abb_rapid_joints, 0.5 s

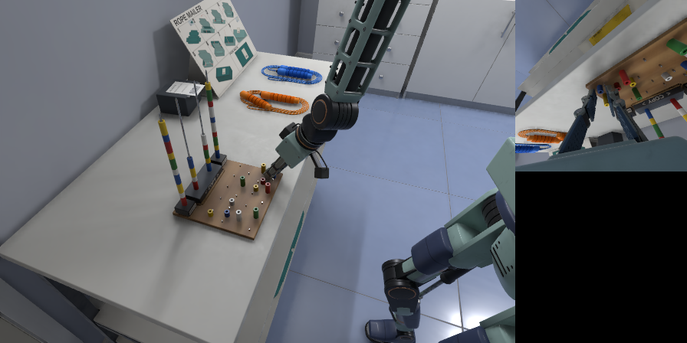R joints 34 52 15 120 39 -26 -30, 510 -218 817, 40 -29 -87, 60 80 1, 23. Torso joints 421. Camera 482 362 1379, 9 -71 -70, -99 -11 -1
MoveAbsJ [34.1,51.8,15.2,119.9,38.6,-26.4,-30.4], vmax, fine, tool0;
g_MoveTo 23.5;
Set_torso [420.9];

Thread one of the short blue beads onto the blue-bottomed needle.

MoveAbsJ [34.0,51.8,15.2,119.9,38.7,-26.4,-30.4], vmax, fine, tool0;
g_MoveTo 9.4;
